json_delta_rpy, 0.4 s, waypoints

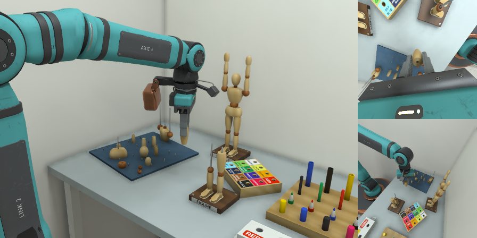R 569 13 174, 0 1 -100, -86 -51 -1, 25. Camera -201 -627 577, 71 61 -34, 66 -75 2

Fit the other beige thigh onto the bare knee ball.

{"arm": {"position": {"x": -21.6, "y": -117.5, "z": 61.3}, "rotation": {"roll": -0.5, "pitch": 0.1, "yaw": 0.6}, "grip": 0.00}}
